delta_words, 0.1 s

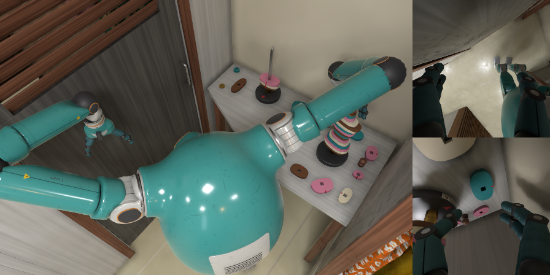R 502 1023 736, 37 84 -40, 88 -18 44, 69, tips 0 -43 145, 12 43 147, -12 42 146. L -426 828 552, -9 100 4, 96 8 27, 126, tips 0 75 145, 12 -74 147, -12 -74 147. Base. Camera 1113, -9 82 56, 99 10 0

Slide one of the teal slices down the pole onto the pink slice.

R right 20 down 26 near 4 tipnear 4 ccw 8 close 1t500500500i500500500m500500500 L right 0 B500500500
